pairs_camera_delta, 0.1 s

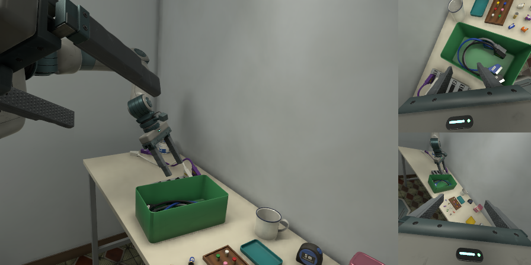R -119 -39 346, 41 25 87, 90 -27 -35, 128. L -97 130 1042, 45 86 24, -42 43 -80, 77. Camera 627, 8 -95 -30

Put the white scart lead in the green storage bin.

R: position x=+0 y=+0 z=+0 rotation rx=+0.0 ry=+0.0 rz=+0.0 | L: position x=-2 y=-12 z=+35 rotation rx=-1.0 ry=-7.8 rz=-8.1
